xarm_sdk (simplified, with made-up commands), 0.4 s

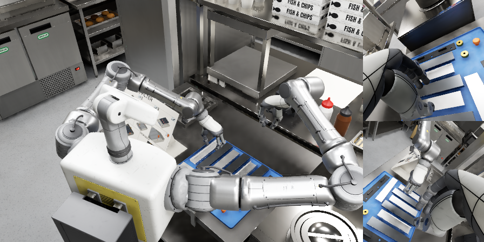R 524 -332 1293, 0 0 -100, 34 94 0, 14, tips 16 36 134, 25 65 135, 7 66 135, -11 44 71. L 581 -86 1038, -1 0 -100, 7 100 0, 34, tips 14 -25 134, 25 -76 135, 7 -76 135, -11 -43 71. Base. Camera -440 -459 2113, 68 35 -65, 42 -91 -5
right.set_servo_cartesian([523.7, -331.7, 1293.4, 179.9, -0.1, 160.0])
right.set_gripper_position(112)
right.move_thumb(16.1, 35.5, 134.3)
right.move_index(25.2, 65.2, 135.5)
right.move_middle(6.7, 65.8, 135.2)
right.move_ring(-10.7, 43.7, 71.4)
left.set_servo_cartesian([580.7, -85.6, 1038.0, 179.8, -0.3, 175.9])
left.set_gripper_position(282)
left.move_thumb(14.4, -25.3, 134.0)
left.move_index(25.5, -75.7, 135.5)
left.move_middle(7.3, -76.1, 135.3)
left.move_ring(-10.7, -43.3, 71.4)
base.move(0.0, 0.0, 0.0)

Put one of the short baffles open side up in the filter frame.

right.set_servo_cartesian([523.6, -331.6, 1293.3, 179.9, -0.2, 160.0])
right.set_gripper_position(113)
right.move_thumb(16.0, 35.1, 134.6)
right.move_index(25.2, 65.4, 135.5)
right.move_middle(6.8, 66.2, 135.1)
right.move_ring(-10.7, 43.9, 71.5)
left.set_servo_cartesian([593.0, -103.1, 954.0, 179.8, 0.2, 163.6])
left.move_thumb(14.2, -25.1, 134.0)
left.move_index(25.5, -75.8, 135.5)
left.move_middle(7.3, -76.2, 135.4)
left.move_ring(-10.7, -43.3, 70.7)
base.move(-0.1, -0.1, 0.0)
